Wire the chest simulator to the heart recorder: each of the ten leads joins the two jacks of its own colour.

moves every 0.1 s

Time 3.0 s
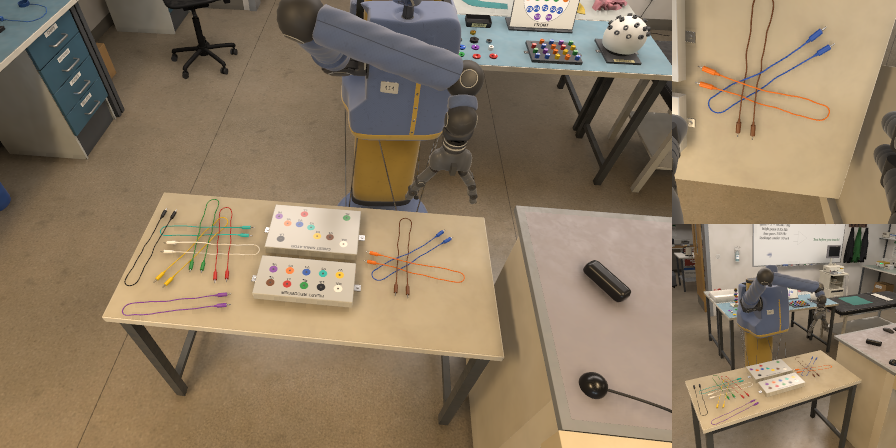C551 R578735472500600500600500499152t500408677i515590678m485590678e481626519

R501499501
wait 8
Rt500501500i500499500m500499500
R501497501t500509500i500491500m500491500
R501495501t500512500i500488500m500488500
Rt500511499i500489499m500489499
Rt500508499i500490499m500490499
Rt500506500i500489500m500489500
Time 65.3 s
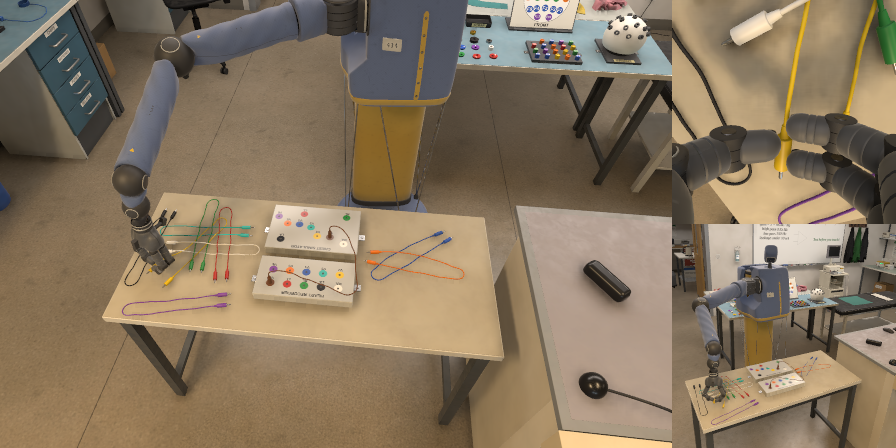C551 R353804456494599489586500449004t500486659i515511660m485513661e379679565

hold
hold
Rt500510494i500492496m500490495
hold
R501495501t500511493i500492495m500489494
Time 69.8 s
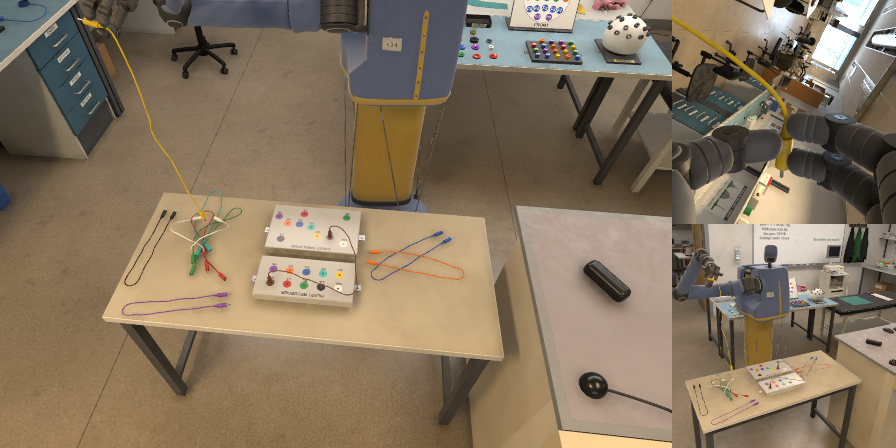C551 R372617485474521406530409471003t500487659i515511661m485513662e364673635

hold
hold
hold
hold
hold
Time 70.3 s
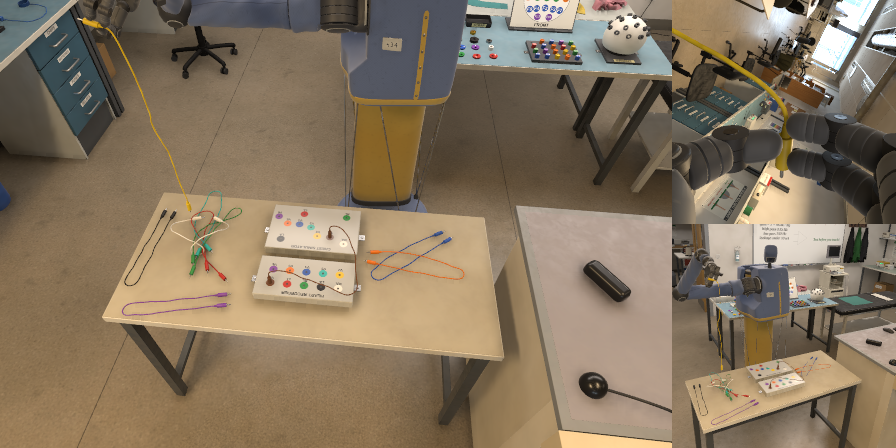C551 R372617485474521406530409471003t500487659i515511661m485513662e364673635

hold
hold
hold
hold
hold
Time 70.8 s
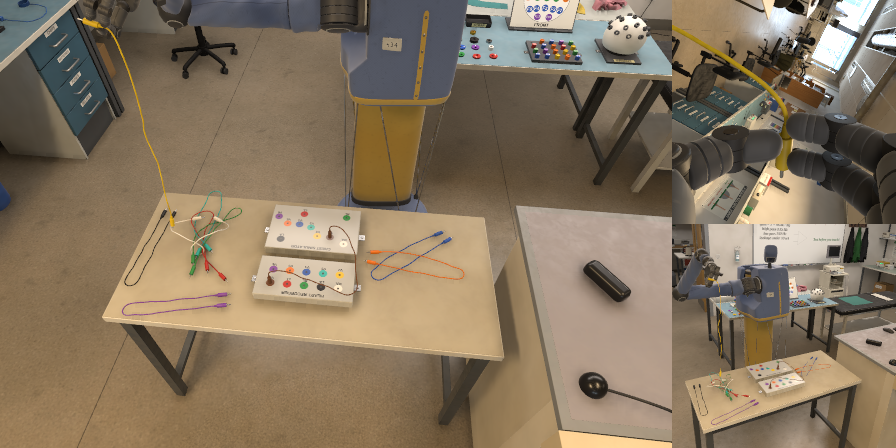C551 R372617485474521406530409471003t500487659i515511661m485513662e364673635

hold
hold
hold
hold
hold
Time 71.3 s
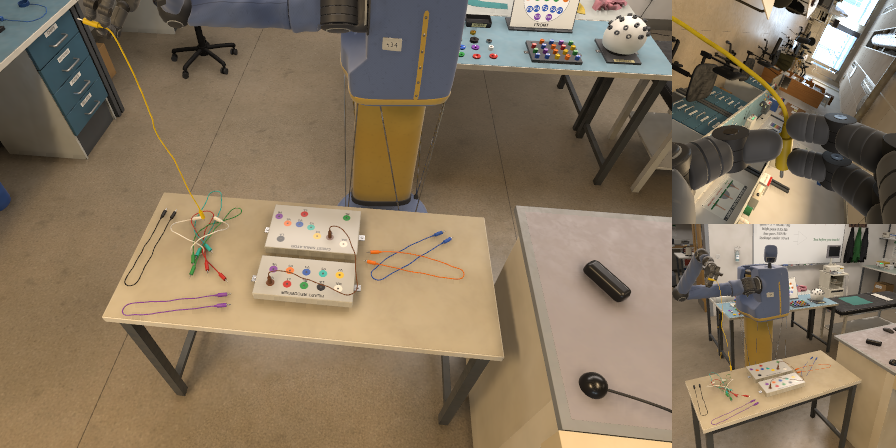C551 R372617485474521406530409471003t500487659i515511661m485513662e364673635

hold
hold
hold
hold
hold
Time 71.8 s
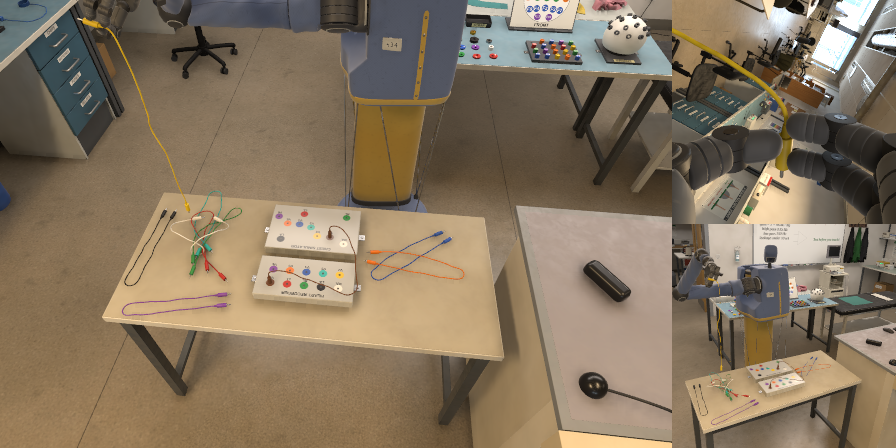C551 R372617485474521406530409471003t500487659i515511661m485513662e364673635

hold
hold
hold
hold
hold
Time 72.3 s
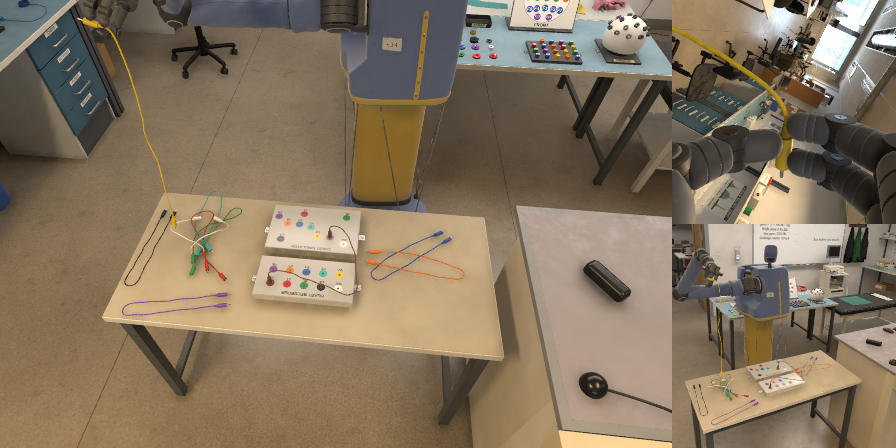C551 R372617485474521406530409471003t500487659i515511661m485513662e364673635

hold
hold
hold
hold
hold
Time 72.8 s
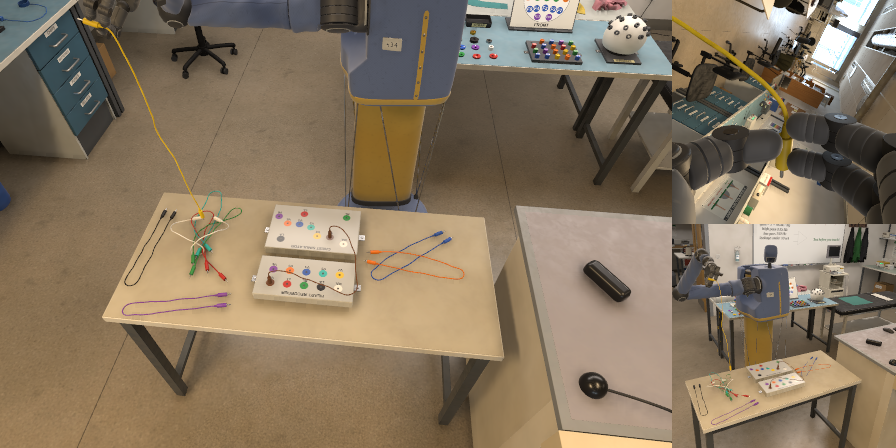C551 R372617485474521406530409471003t500487659i515511661m485513662e364673635

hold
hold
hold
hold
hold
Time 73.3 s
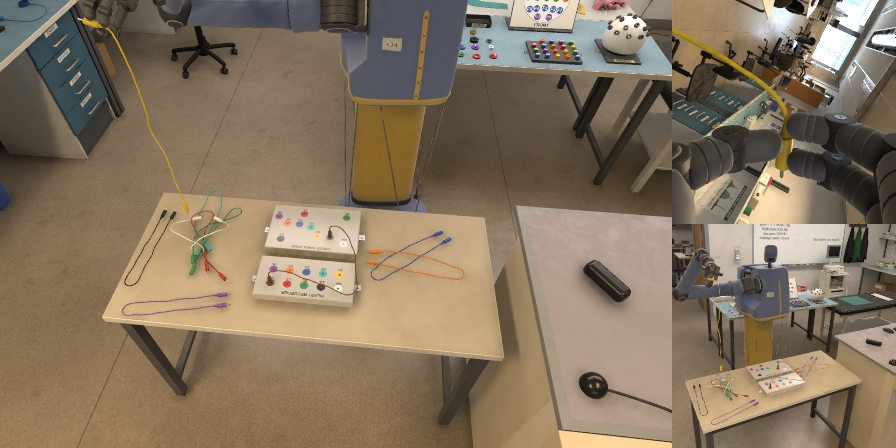C551 R372617485474521406530409471003t500487659i515511661m485513662e364673635

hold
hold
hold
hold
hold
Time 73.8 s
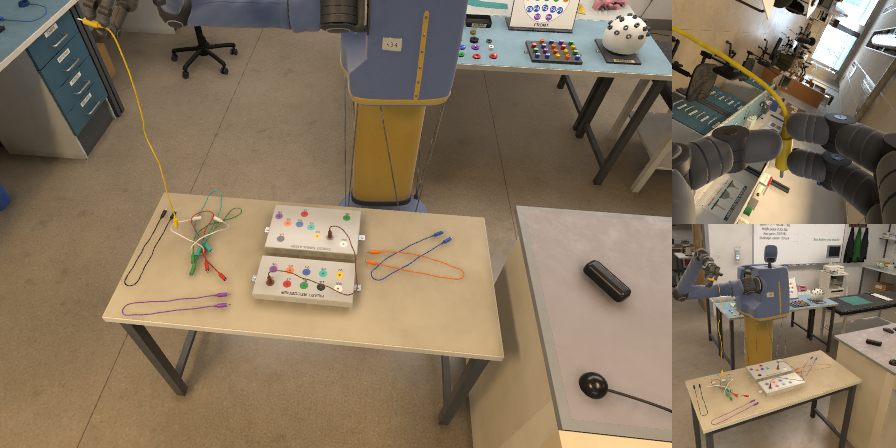C551 R372617485474521406530409471003t500487659i515511661m485513662e364673635

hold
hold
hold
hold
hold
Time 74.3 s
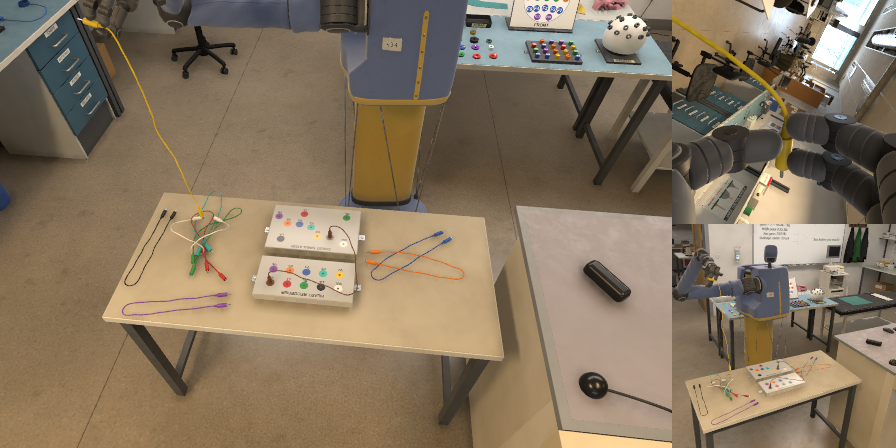C551 R372617485474521406530409471003t500487659i515511661m485513662e364673635

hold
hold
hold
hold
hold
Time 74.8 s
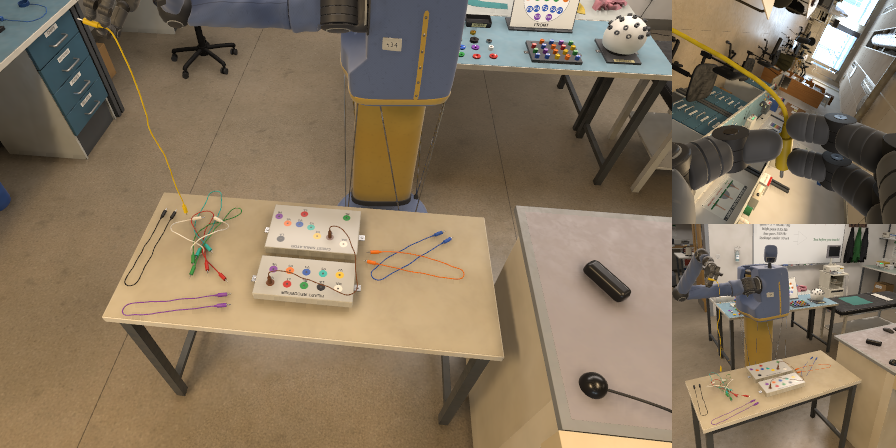C551 R372617485474521406530409471003t500487659i515511661m485513662e364673635

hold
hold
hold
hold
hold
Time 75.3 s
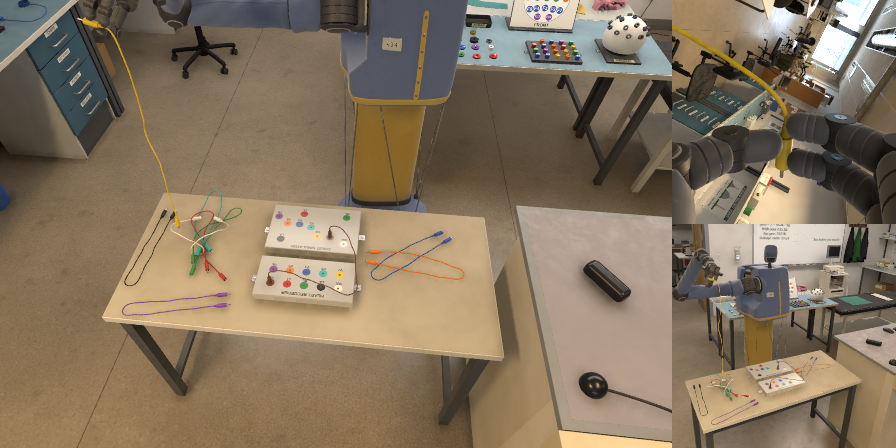C551 R372617485474521406530409471003t500487659i515511661m485513662e364673635

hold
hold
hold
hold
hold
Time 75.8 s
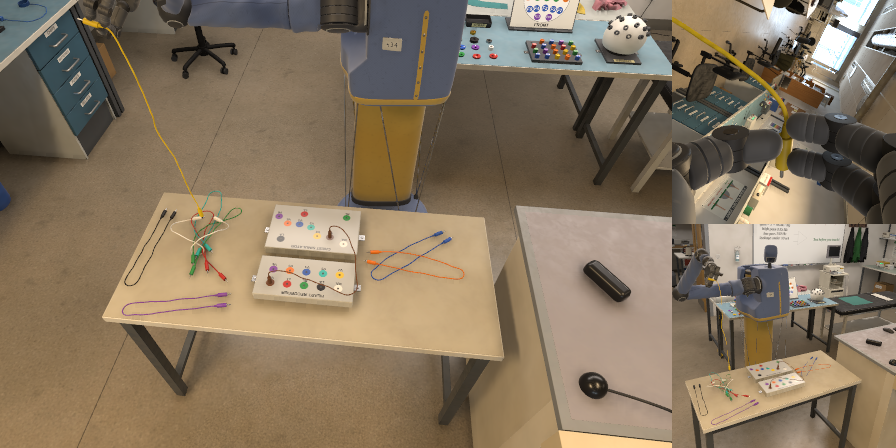C551 R372617485474521406530409471003t500487659i515511661m485513662e364673635

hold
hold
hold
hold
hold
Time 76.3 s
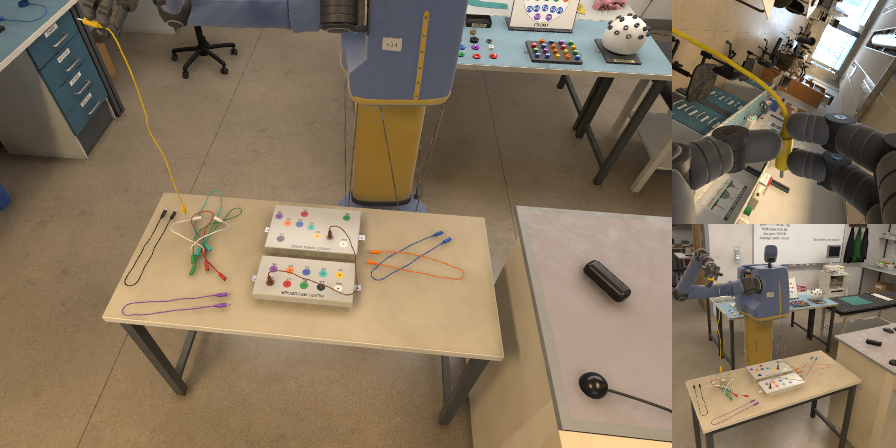C551 R372617485474521406530409471003t500487659i515511661m485513662e364673635

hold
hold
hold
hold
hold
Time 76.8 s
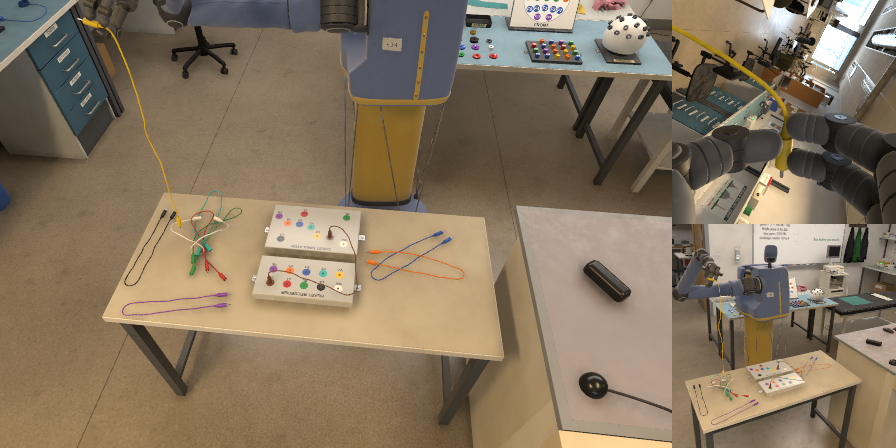C551 R372617485474521406530409471003t500487659i515511661m485513662e364673635

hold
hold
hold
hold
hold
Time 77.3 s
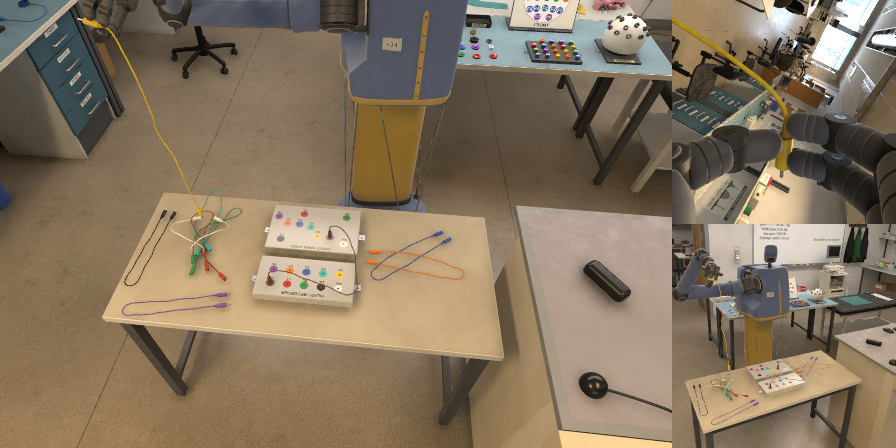C551 R372617485474521406530409471003t500487659i515511661m485513662e364673635

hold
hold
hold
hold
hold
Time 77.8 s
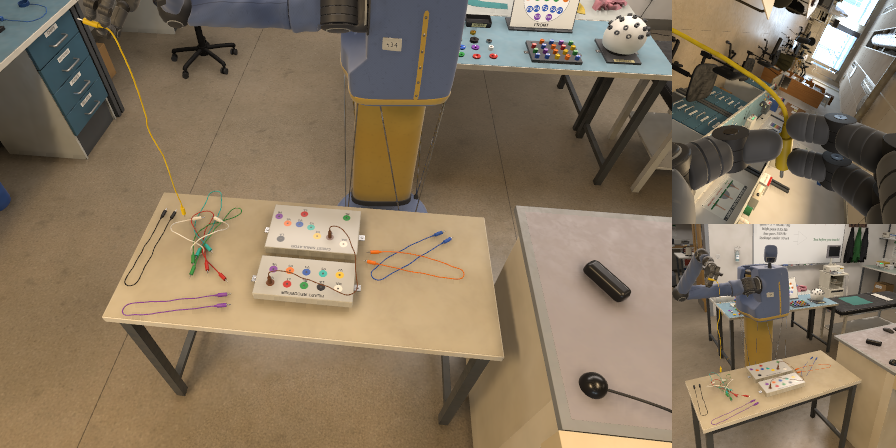C551 R372617485474521406530409471003t500487659i515511661m485513662e364673635

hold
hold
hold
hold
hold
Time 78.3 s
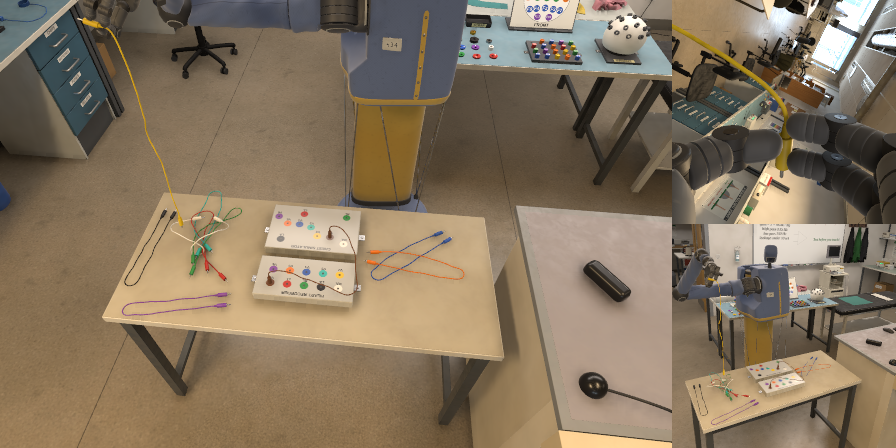C551 R372617485474521406530409471003t500487659i515511661m485513662e364673635

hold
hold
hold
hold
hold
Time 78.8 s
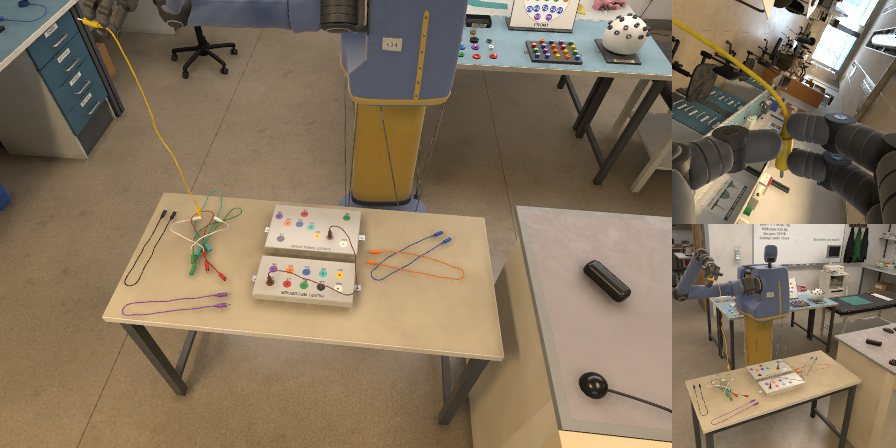C551 R372617485474521406530409471003t500487659i515511661m485513662e364673635

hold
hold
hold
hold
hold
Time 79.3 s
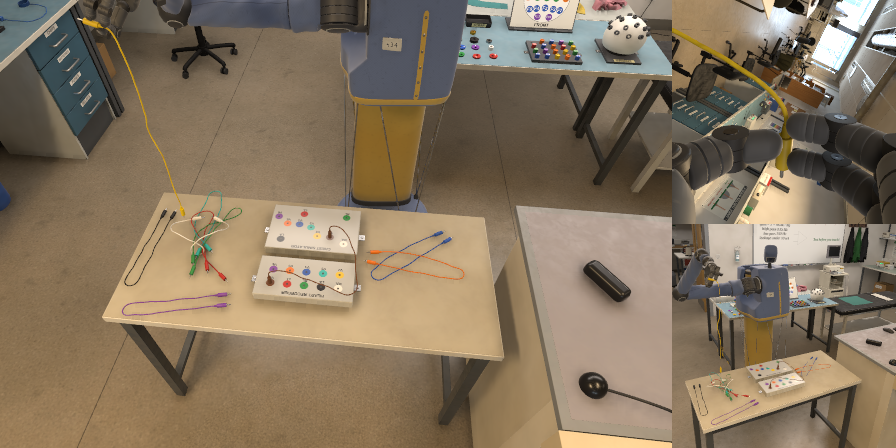C551 R372617485474521406530409471003t500487659i515511661m485513662e364673635

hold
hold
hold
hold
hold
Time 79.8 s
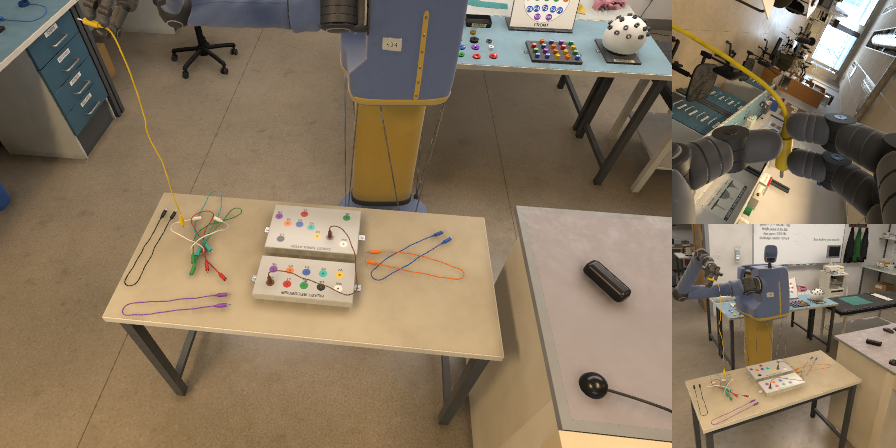C551 R372617485474521406530409471003t500487659i515511661m485513662e364673635

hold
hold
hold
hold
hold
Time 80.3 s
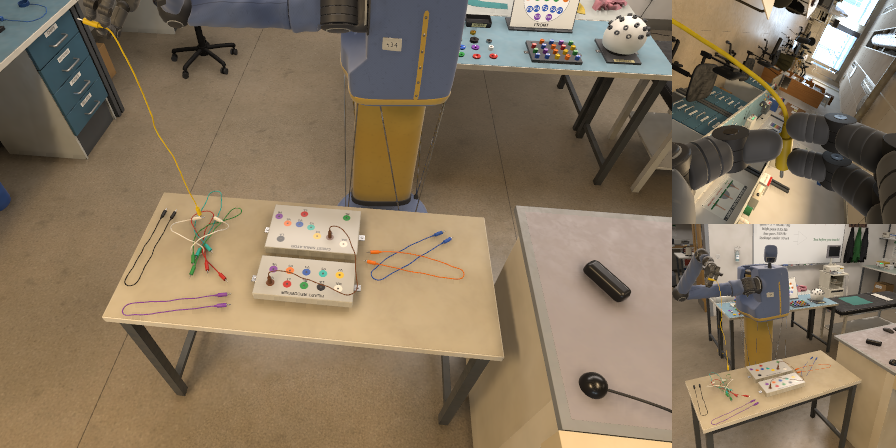C551 R372617485474521406530409471003t500487659i515511661m485513662e364673635

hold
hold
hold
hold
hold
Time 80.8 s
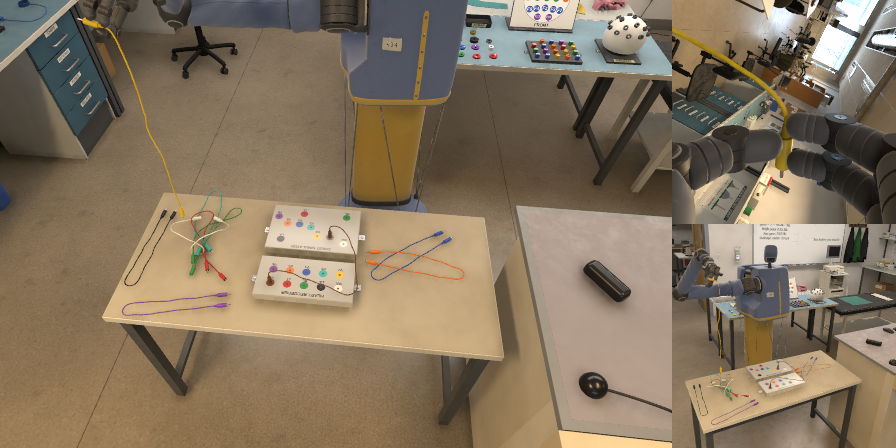C551 R372617485474521406530409471003t500487659i515511661m485513662e364673635

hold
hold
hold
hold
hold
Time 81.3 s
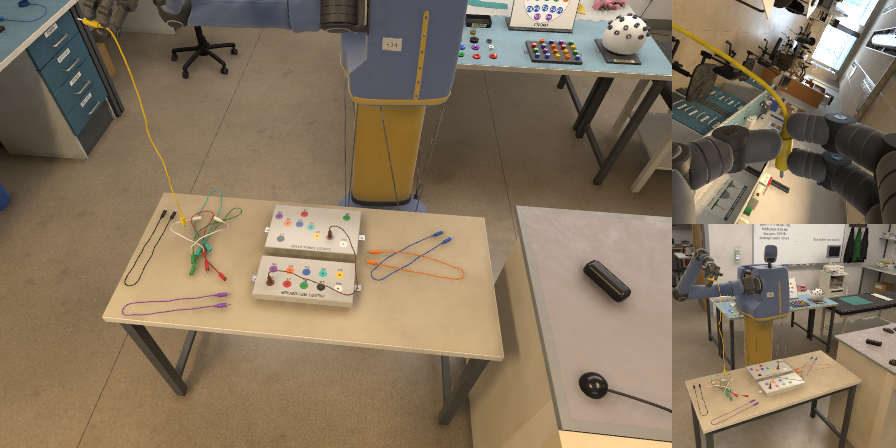C551 R372617485474521406530409471003t500487659i515511661m485513662e364673635

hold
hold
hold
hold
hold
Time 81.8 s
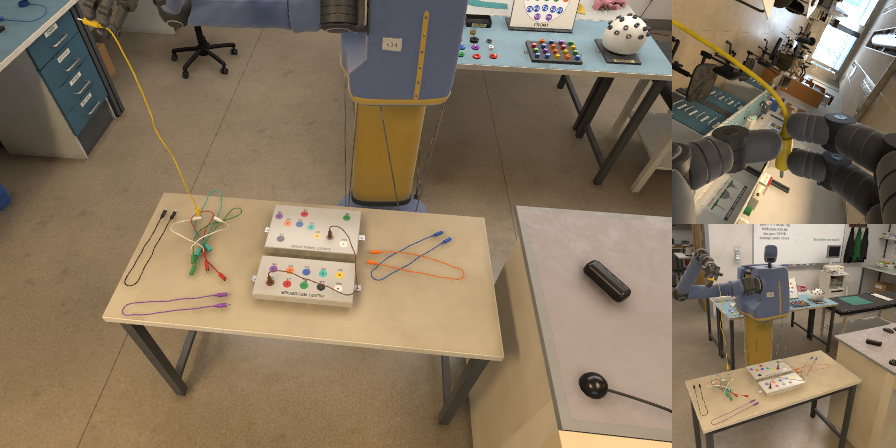C551 R372617485474521406530409471003t500487659i515511661m485513662e364673635

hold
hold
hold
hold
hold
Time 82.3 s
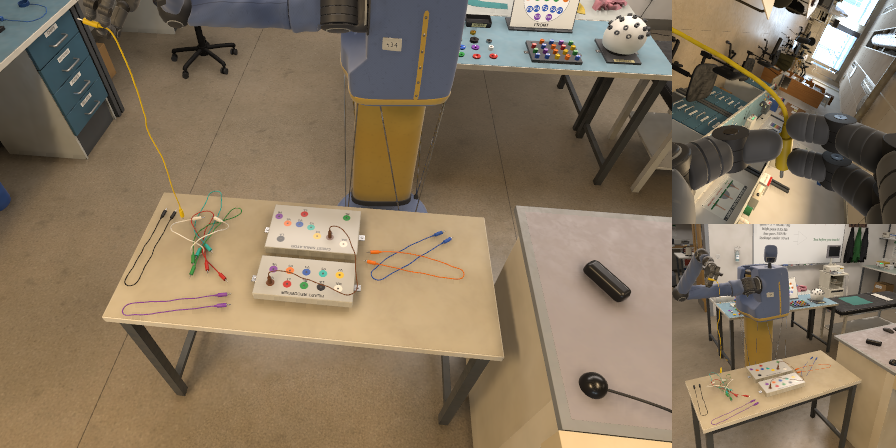C551 R372617485474521406530409471003t500487659i515511661m485513662e364673635

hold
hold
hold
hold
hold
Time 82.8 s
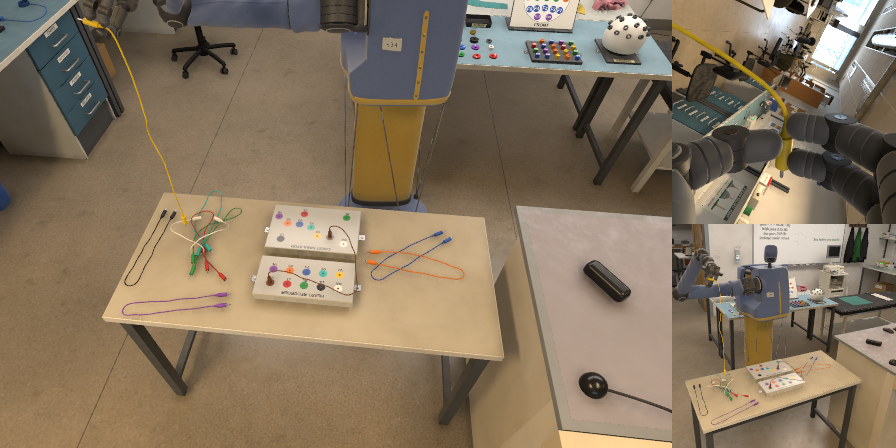C551 R372617485474521406530409471003t500487659i515511661m485513662e364673635

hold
R518498496
R536498491
R553498485
R561497482
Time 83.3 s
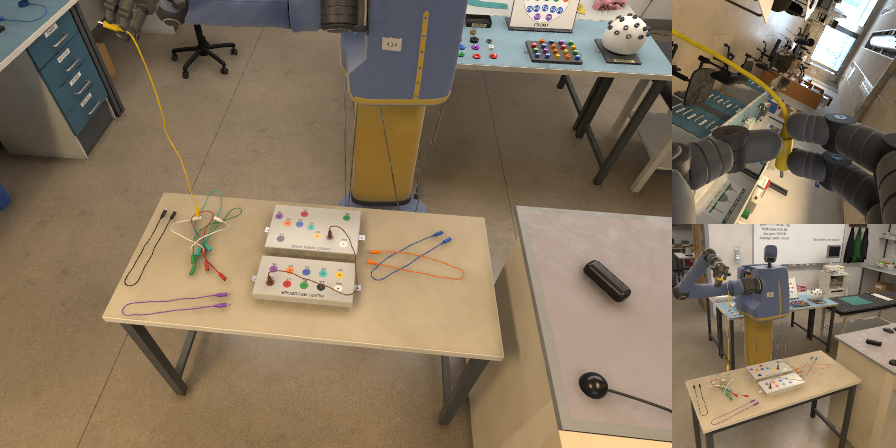C551 R388617480474521406531409471003t500487659i515511661m485513662e364669629

R565498481500500499500
R565498481500499499500
R565498482500499499500e506470462
R565498482501498498500e508469460
R569496482501498497500e511465455
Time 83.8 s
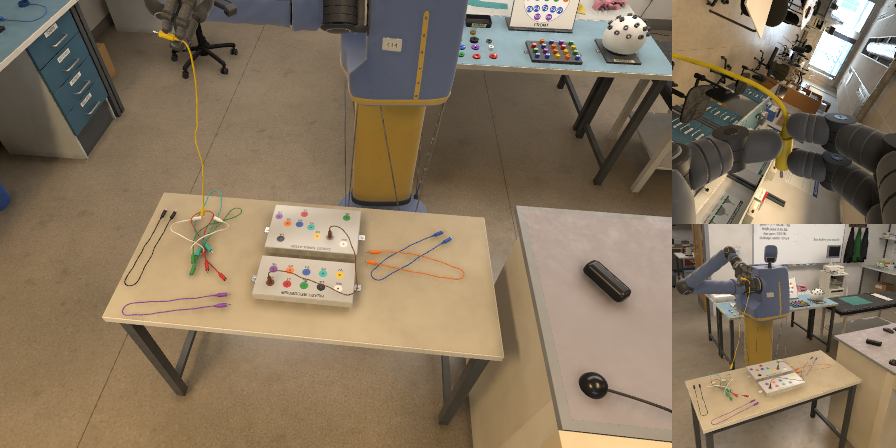C551 R421617470476522405529408472003t500487659i515511661m485513662e367653607

R570498480501498497500e514465453
R566498481501497496500e516466460
R565498482501496495500e518464466
R564498483502496495500e520463468
R564497483502496495500e522465467
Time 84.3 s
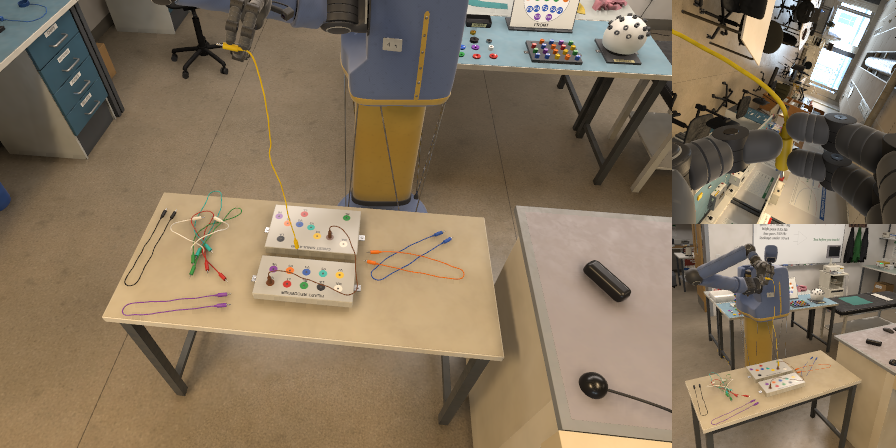C551 R452617460482525405524407471003t500487659i515511661m485513662e377631583

R563498482501496494500e523470467
R563498482501495494500e524466475
R562498482501495494500e524465481
R563497483501494493500e526471477
R564498483501494493500e526480471
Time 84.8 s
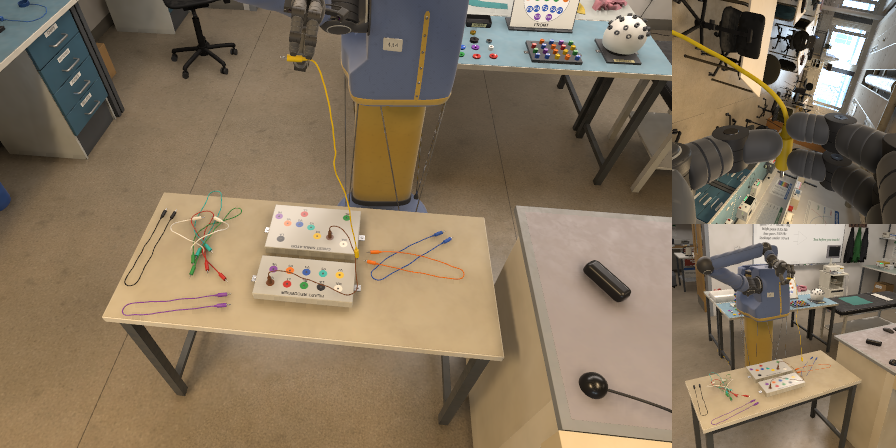C551 R484616450493528404515406471003t500487659i515511661m485513662e393610567

R564498482501494493500e526486469
R564499481501494492500e527490468
R564498481501493492500e526493469
R564498483501493492500e526495470
R563498483501493492500e527497470
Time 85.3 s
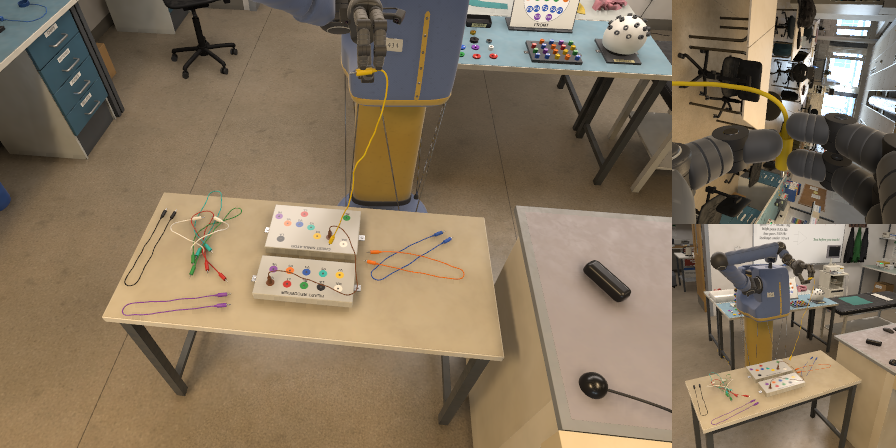C551 R522617438508531405504405469003t500487659i515511661m485513662e411601550

R563498482500494492500e527500469
R563501482500494492500e527503469
R559512483500493492500e523511469
R553524485500493492500e515520470
R536542490500493492500e500534475
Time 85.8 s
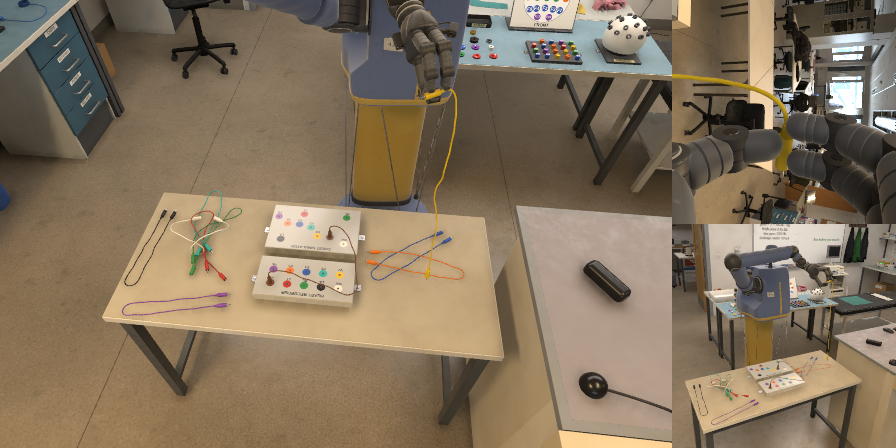C551 R550622430521531407495406467003t500487659i515511661m485513662e427601533

R519556495500494492500e484547482
R505564499499494492500e472556489
R499566501499494492500e468560494
R498566503500494493500e466563498
R497567504500494493500e466565502
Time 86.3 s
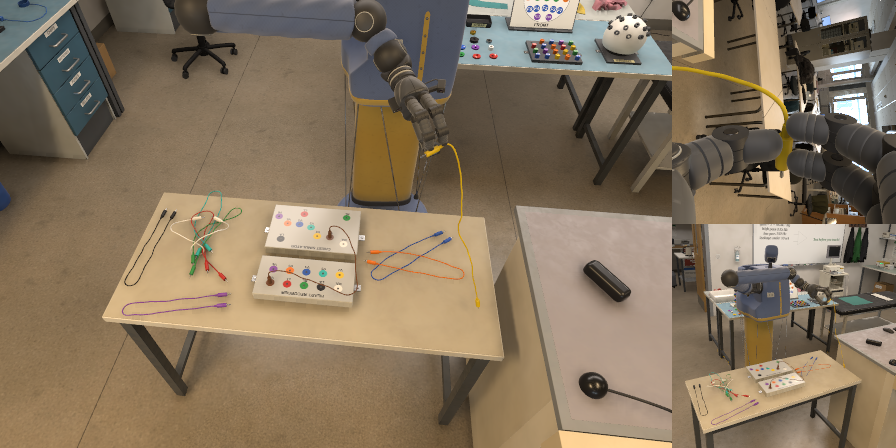C551 R555658428535527410485407466003t500487659i515511661m485513662e418626526

R493566507499495494500e463565509
R487565512499495494500e461566516
R481562517500495494500e458565525
R476560521500496495500e459562531
R473558524499496496500e460559536
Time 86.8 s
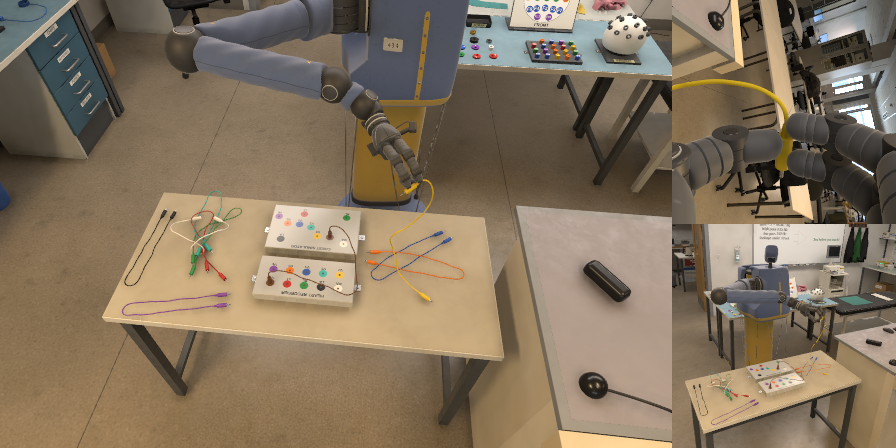C551 R547691435543524413478409464003t500487659i515511661m485513662e401656533

R472557525499497496500e463554539
R471556525499497497500
R472557525499497497500
R472556525e476540539
R473556525
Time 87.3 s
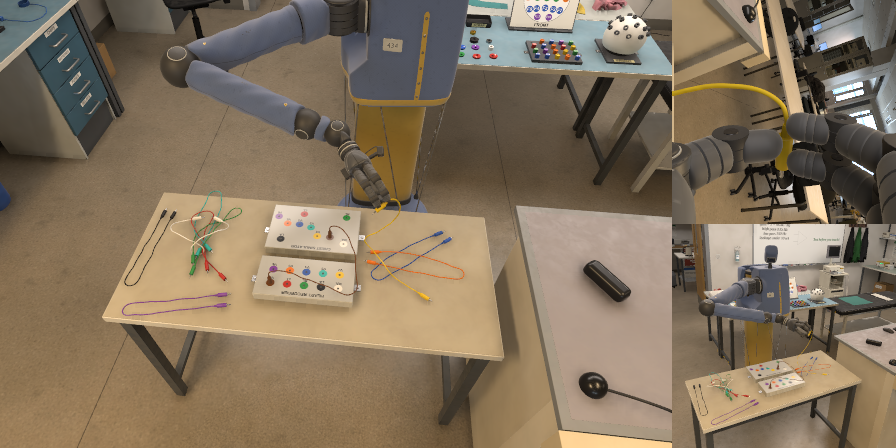C551 R532721448548521415475410464003t500487659i515511661m485513662e386680552

R474555525
R473555525501500498500e485529535
R468549530506501488500e482518542
R463541535512503476500
R460537538515504469500
